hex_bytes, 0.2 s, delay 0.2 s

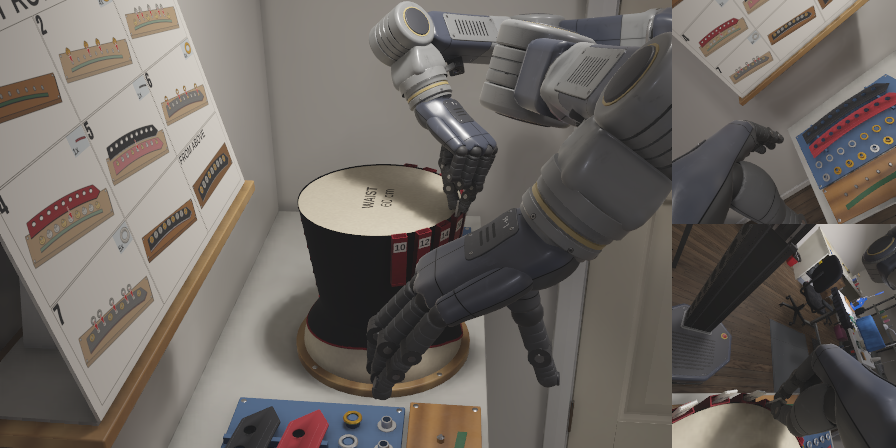R 145 463 935, -12 98 -17, 76 -2 -65, 0, tips 15 38 124, 17 51 126, 7 45 63, -10 43 56, -22 41 51. L 80 366 461, 0 100 0, 99 0 -14, 96, tips 15 12 123, 21 -106 124, 4 -106 125, -13 -107 122, -28 -104 102. Base. Camera 728, -2 46 89, 100 5 0

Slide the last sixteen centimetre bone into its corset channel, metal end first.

800800800800800800FDF7FE7D98017F6829803800800800800800800800800800800800800800800800000800800800800800800800800800800800800800800800800800800
